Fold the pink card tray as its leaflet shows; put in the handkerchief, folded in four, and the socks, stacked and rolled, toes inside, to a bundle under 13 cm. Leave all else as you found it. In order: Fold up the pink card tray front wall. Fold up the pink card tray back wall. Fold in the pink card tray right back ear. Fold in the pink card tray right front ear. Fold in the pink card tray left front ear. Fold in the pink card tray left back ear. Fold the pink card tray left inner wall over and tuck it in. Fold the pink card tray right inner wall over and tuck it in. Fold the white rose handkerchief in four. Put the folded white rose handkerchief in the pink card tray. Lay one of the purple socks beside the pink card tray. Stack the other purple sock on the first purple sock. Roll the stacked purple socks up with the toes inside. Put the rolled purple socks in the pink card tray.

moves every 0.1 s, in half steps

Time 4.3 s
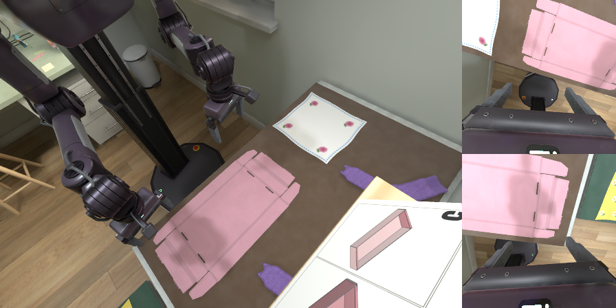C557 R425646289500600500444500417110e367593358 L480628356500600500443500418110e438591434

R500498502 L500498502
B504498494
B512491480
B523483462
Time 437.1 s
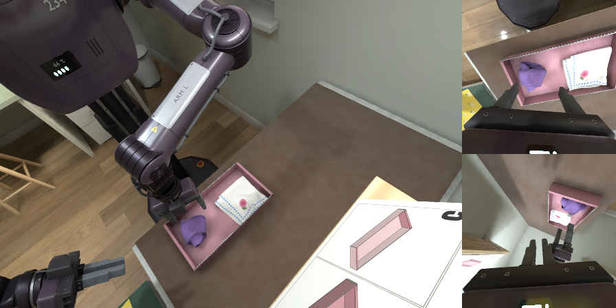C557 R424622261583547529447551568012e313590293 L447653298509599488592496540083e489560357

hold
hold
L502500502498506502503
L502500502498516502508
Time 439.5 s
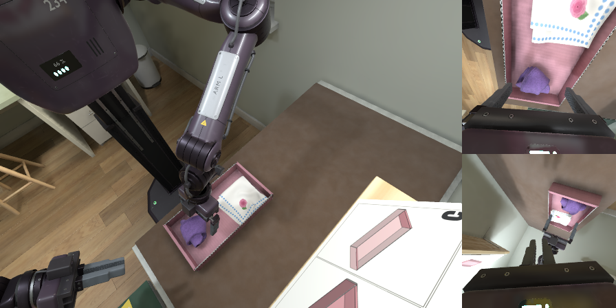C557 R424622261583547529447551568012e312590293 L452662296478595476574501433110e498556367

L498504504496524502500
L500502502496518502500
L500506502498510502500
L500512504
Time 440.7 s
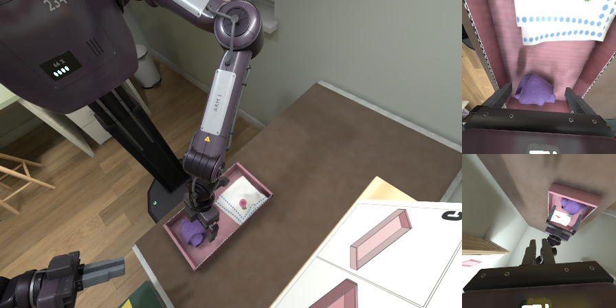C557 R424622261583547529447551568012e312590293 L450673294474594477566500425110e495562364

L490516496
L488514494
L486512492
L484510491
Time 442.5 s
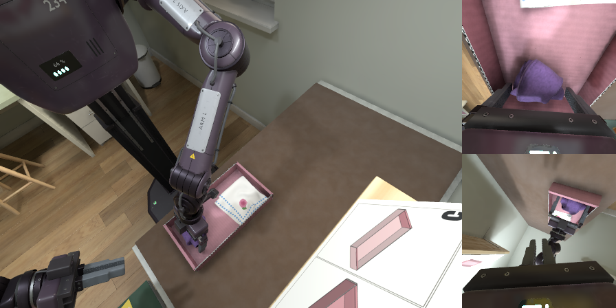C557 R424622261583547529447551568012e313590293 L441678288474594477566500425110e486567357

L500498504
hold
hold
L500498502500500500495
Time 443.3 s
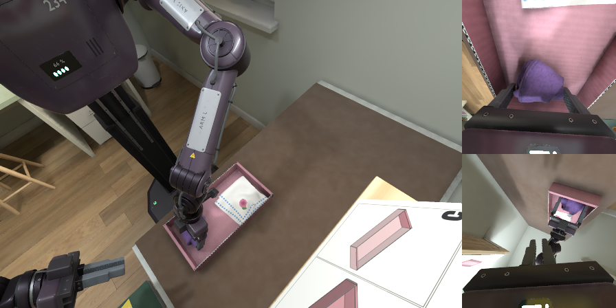C557 R424622261583547529447551568012e313590293 L441678288474594477566500425095e487567358

L498500504500500500497
hold
hold
L500498504500500500495
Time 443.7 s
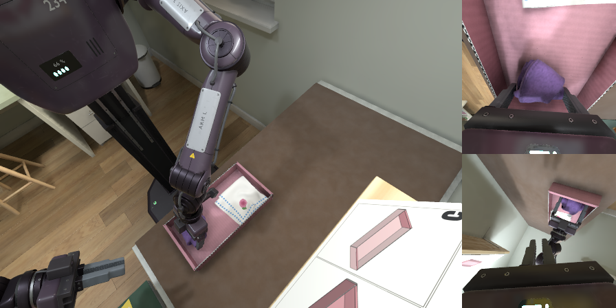C557 R424622261583547529447551568012e313590293 L441678288474594477566500425087e486567358

hold
hold
L500498504500500500495
hold
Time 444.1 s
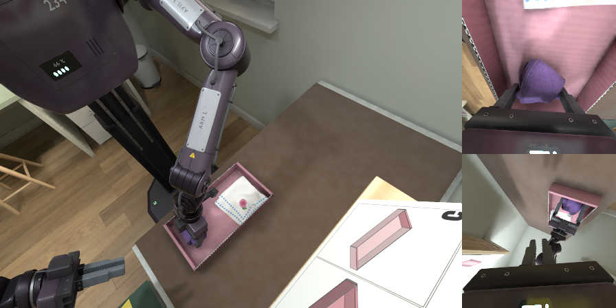C557 R424622261583547529447551568012e313590293 L441678289474594477566500425082e487567358

hold
L498498504500500500495
hold
L498498504498500500497
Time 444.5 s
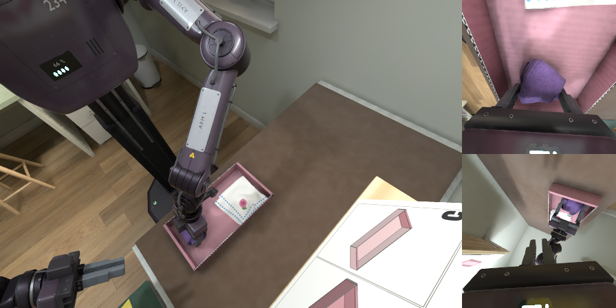C557 R424622261583547529447551568012e313590293 L441678289474594478566501425077e487567358

L500498504498500500495
L500498504500500500495
L498498502500500500496
hold
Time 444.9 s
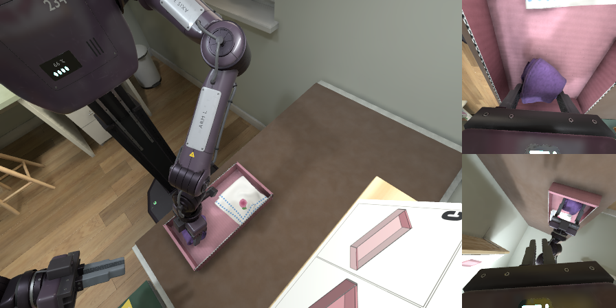C557 R424622261583547529447551568012e313590293 L440678289474594477566500425068e487567358

L500500504
hold
hold
L500498502
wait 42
L500498502500500500495
L500498504
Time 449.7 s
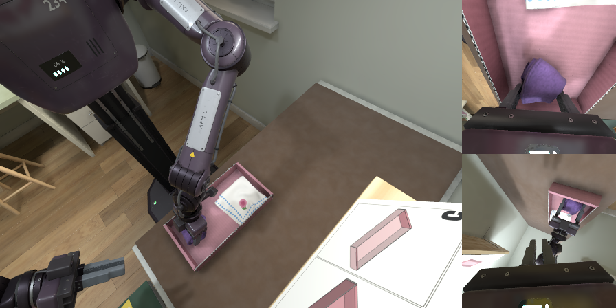C557 R424622261583547529447551568012e313590293 L440678289474594477566500425068e487567358

hold
hold
L500498502500500500497
hold
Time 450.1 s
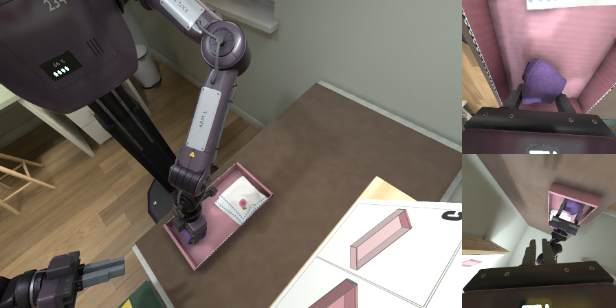C557 R424622261583547529447551568012e313590293 L440678289474594477566500425060e487567358

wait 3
L500498504500500500512
hold
L500500502
hold
L500498502
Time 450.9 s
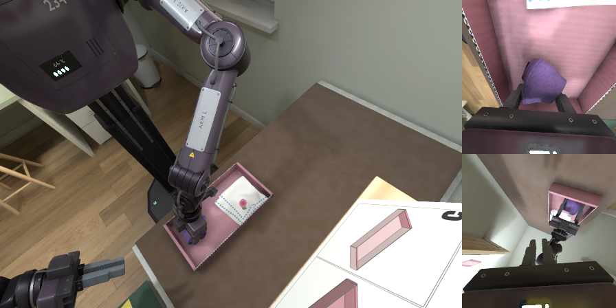C557 R424622261583547529447551568012e313590293 L440678289474594477566500425067e487567358

hold
L500498502500500500514
hold
hold
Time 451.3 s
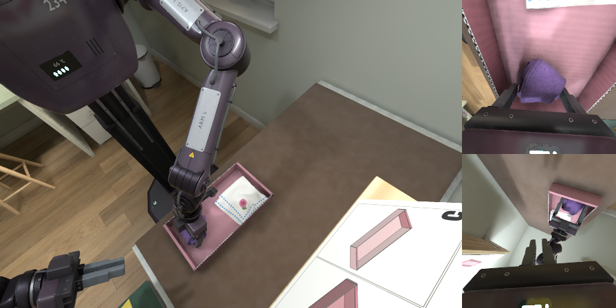C557 R424622261583547529447551568012e313590293 L440678289474594478566500425086e487567358

hold
L502498502498500500512
hold
L502498502500500500500
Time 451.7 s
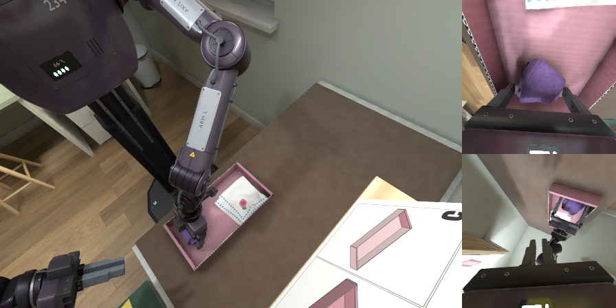C557 R424622261583547529447551568012e313590293 L441678289474594477566500425098e487567358

hold
hold
hold
R500498504500500500540 L502488504
R500498504500500500540 L506476508498498502500
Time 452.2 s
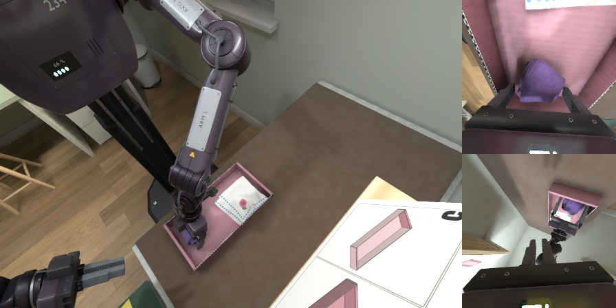C557 R424622261583547529447551568012e313590293 L441677289474594477566500425098e487566358

R500498504500500500540 L510466510
R500498504500500500540 L512460512498498502500
R500498502500500500540 L514452514498496502500
R500498502500500500540 L517444517498496502500
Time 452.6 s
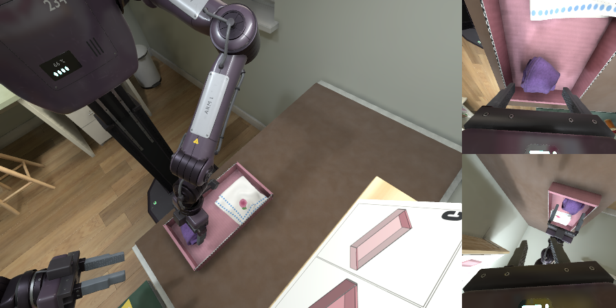C557 R424622261583547530447550568052e313590293 L443668291473593475568500427098e493561363

R500498504498500500538 L519444521498498502500
L519446523498498502500
R500498504500500500500 L521448525498498504500
L523448527498498504500e527466535
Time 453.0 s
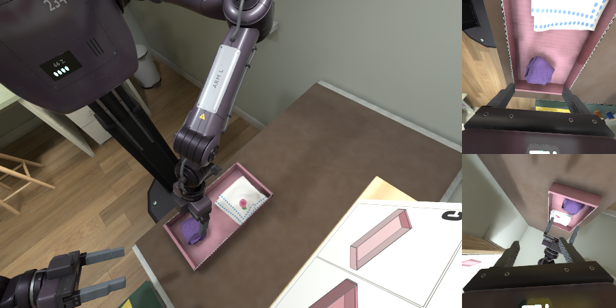C557 R424622261583547529447551568081e312590293 L447657295473592473569500428098e501554370

R500498502 L525452531498498502500e525462535
L527456535e525470543
L529460537498498502500e522478547
L531462539
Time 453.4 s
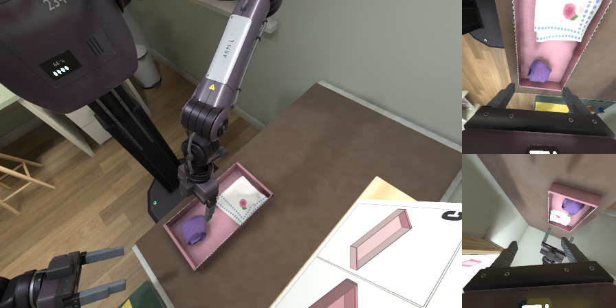C557 R424622261583547530447551568090e313590293 L454646302471591471571500429098e507547381

L533466541498498502500
L535468543
L535472545498498502500
L533476545
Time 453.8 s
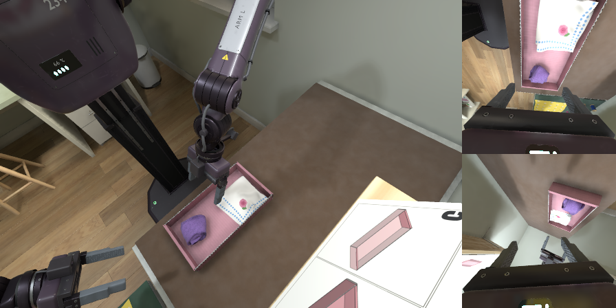C557 R424622261583547529447551568090e313590293 L461639312471590469572499431098e511542394

L535478545500498502500
L536478547498498504500
L536480549498498504500
L534482547498496502500
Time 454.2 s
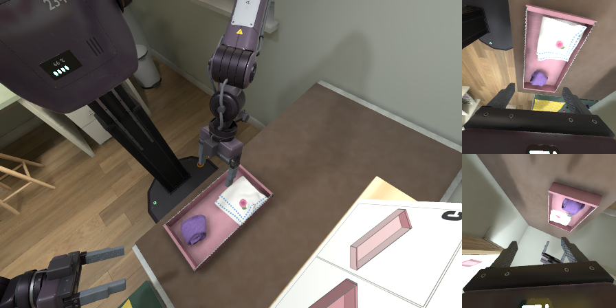C557 R424622261583547530447551568090e313590293 L469634322469589467573500432098e512540409

L529486541
L527490535498498502500
L521492529
L515494523500498502500
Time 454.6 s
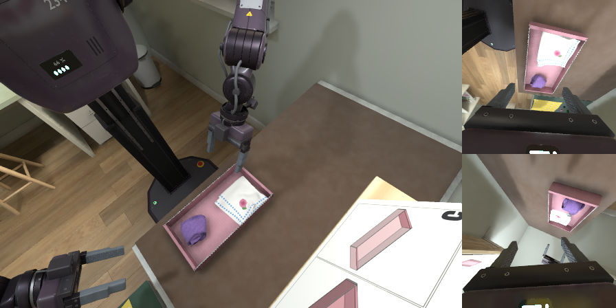C557 R424621261583547529447551568090e313590292 L475632329469588465574500433098e511539421

L508496514
hold
hold
hold
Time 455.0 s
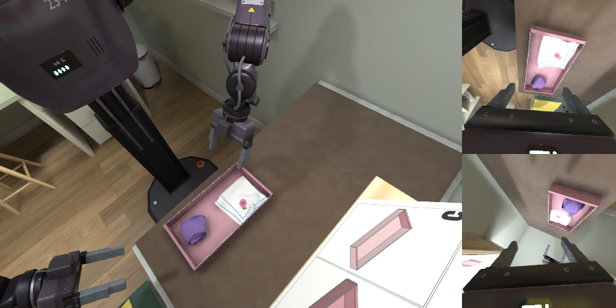C557 R424621261583547529447551568090e313590292 L476631331468588465575501434098e510539423

hold
hold
hold
hold
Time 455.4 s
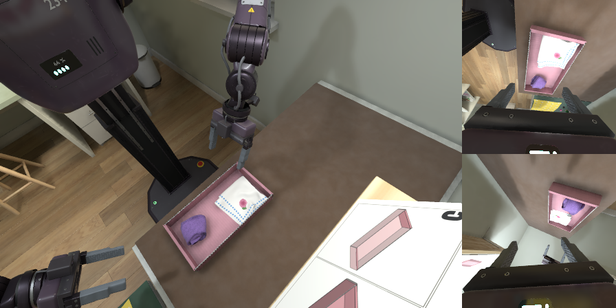C557 R424621261583547529447551568090e313590292 L476631331468588465575501434098e510539423

hold
hold
hold
hold
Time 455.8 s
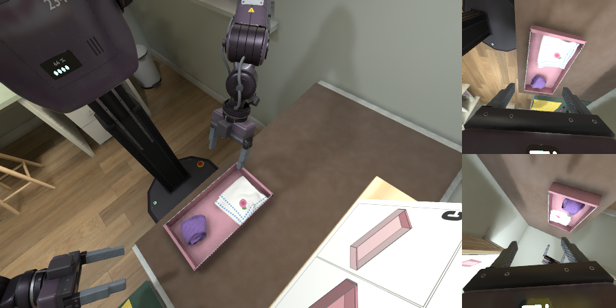C557 R424621261583547529447551568090e313590293 L476631331468588465575501434098e510539423

done
